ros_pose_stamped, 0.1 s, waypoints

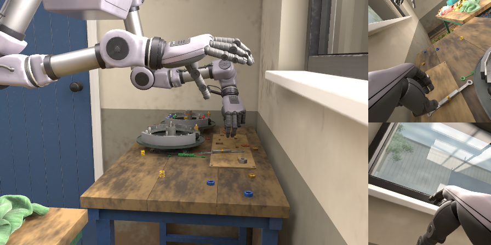R 381 -256 310, 70 26 -67, 71 -17 68, 96, tips 15 -12 123, 26 105 124, 5 106 125, -16 106 122, -40 102 103. L 401 248 77, -1 0 -100, -22 98 1, 23, tips 15 -28 124, 22 -66 125, 5 -65 125, -11 -40 66, -27 -38 60. Base. Camera 373 -973 346, -11 98 -19, 99 11 0
right_pose: {position: {x: 0.3808, y: -0.2556, z: 0.3099}, orientation: {x: 0.665, y: 0.625, z: 0.377, w: 0.157}}
right_gripper: {position: 0.0960}
right_thumb: {thumb_x: 0.0150, thumb_y: -0.0121, thumb_z: 0.1231}
right_index: {index_x: 0.0259, index_y: 0.1054, index_z: 0.1244}
right_middle: {middle_x: 0.0050, middle_y: 0.1063, middle_z: 0.1253}
right_ring: {ring_x: -0.0161, ring_y: 0.1062, ring_z: 0.1217}
right_little: {little_x: -0.0397, little_y: 0.1020, little_z: 0.1032}
left_pose: {position: {x: 0.4012, y: 0.2483, z: 0.0771}, orientation: {x: 0.111, y: -0.994, z: -0.002, w: 0.005}}
left_gripper: {position: 0.0227}
left_thumb: {thumb_x: 0.0147, thumb_y: -0.0279, thumb_z: 0.1242}
left_index: {index_x: 0.0222, index_y: -0.0659, index_z: 0.1252}
left_middle: {middle_x: 0.0050, middle_y: -0.0653, middle_z: 0.1250}
left_ring: {ring_x: -0.0113, ring_y: -0.0399, ring_z: 0.0663}
left_little: {little_x: -0.0270, little_y: -0.0377, little_z: 0.0599}
base: {forward: 0.0000, left: 0.0000, turn_left: 0.000}

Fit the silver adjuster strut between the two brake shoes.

right_pose: {position: {x: 0.3808, y: -0.2557, z: 0.3100}, orientation: {x: 0.666, y: 0.627, z: 0.375, w: 0.155}}
left_pose: {position: {x: 0.4012, y: 0.2483, z: 0.0551}, orientation: {x: 0.115, y: -0.993, z: -0.002, w: 0.006}}
left_thumb: {thumb_x: 0.0148, thumb_y: -0.0276, thumb_z: 0.1242}
left_index: {index_x: 0.0222, index_y: -0.0654, index_z: 0.1254}
left_middle: {middle_x: 0.0050, middle_y: -0.0655, middle_z: 0.1250}
left_ring: {ring_x: -0.0113, ring_y: -0.0399, ring_z: 0.0665}
left_little: {little_x: -0.0271, little_y: -0.0376, little_z: 0.0593}
base: {forward: 0.0000, left: -0.0007, turn_left: 0.000}
